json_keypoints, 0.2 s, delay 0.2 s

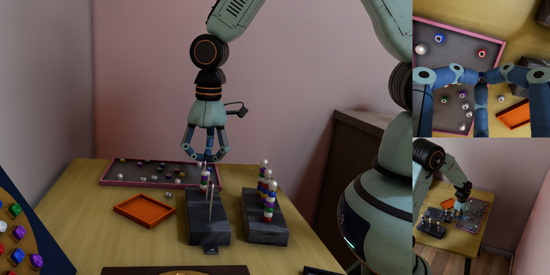R 383 -80 887, -5 -1 -100, 10 100 -1, 9, tips 0 -12 133, 11 7 133, -11 6 133. Base. Camera 344 600 1150, 6 -95 -29, -99 -9 9
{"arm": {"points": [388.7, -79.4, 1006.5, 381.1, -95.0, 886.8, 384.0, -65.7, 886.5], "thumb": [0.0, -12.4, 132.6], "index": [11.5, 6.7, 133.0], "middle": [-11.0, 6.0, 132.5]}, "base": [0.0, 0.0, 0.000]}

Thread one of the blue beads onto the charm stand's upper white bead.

{"arm": {"points": [380.5, -14.7, 1065.7, 375.6, -25.1, 945.8, 380.7, -5.8, 945.6], "thumb": [0.0, -10.9, 131.2], "index": [9.5, 4.9, 131.3], "middle": [-9.0, 4.7, 131.2]}, "base": [-0.2, 0.2, 0.000]}
